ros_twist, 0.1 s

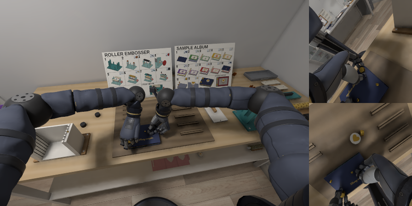R 446 -49 48, -22 68 -70, 21 -66 -72, 0, tips 16 40 124, 24 50 125, 5 47 123, -9 41 61, -21 40 55. L 415 51 50, 1 0 -100, 91 -42 1, 24, tips 16 -28 125, 24 -66 125, 6 -67 125, -10 -40 62, -21 -40 56. Base. Head -10 46. Camera 129 -15 575, 69 -12 -72, -17 -98 0

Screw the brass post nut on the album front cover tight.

right_twist: {linear: {x: 0.000, y: 0.000, z: 0.000}, angular: {x: 0.00, y: 0.00, z: 0.00}}
right_gripper: {position: 0.000}
right_thumb: {thumb_x: 0.000, thumb_y: 0.000, thumb_z: 0.000}
right_index: {index_x: 0.000, index_y: 0.000, index_z: 0.000}
right_middle: {middle_x: 0.000, middle_y: 0.000, middle_z: 0.000}
right_ring: {ring_x: 0.000, ring_y: 0.000, ring_z: 0.000}
right_little: {little_x: 0.000, little_y: 0.000, little_z: 0.000}
left_twist: {linear: {x: -0.005, y: 0.008, z: -0.004}, angular: {x: 0.02, y: -0.01, z: 2.04}}
left_gripper: {position: 0.024}
left_thumb: {thumb_x: 0.000, thumb_y: 0.000, thumb_z: 0.000}
left_index: {index_x: 0.000, index_y: 0.000, index_z: 0.000}
left_middle: {middle_x: 0.000, middle_y: 0.000, middle_z: 0.000}
left_ring: {ring_x: 0.000, ring_y: 0.000, ring_z: 0.000}
left_little: {little_x: 0.000, little_y: 0.000, little_z: 0.000}
cmd_vel: {linear: {x: 0.000, y: 0.000}, angular: {z: 0.00}}
head: {pan: 0.00, tilt: 0.00}
